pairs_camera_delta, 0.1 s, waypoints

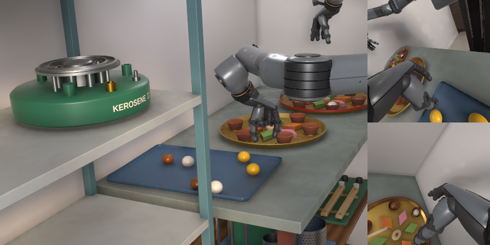R 537 -325 2088, 7 96 27, -18 -25 95, 96, tips 17 -13 122, 29 106 123, 6 107 125, -18 107 121. L 230 34 1525, 6 95 29, -81 22 -54, 31, tips 17 -14 124, 26 -79 125, 6 -44 75, -13 -40 66. Base. Camera 568, -7 -96 -29

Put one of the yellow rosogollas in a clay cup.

R: position x=+0 y=+0 z=-1 | L: position x=-40 y=+34 z=-70 rotation rx=-0.4 ry=-0.7 rz=-0.3 grip=-3 thumb thumb_x=+0 thumb_y=-1 thumb_z=-1 index index_x=+0 index_y=+4 index_z=-1 middle middle_x=+0 middle_y=+0 middle_z=+0 ring ring_x=+0 ring_y=+0 ring_z=+0 | base forward=+0 left=+0 turn_left=+0.0
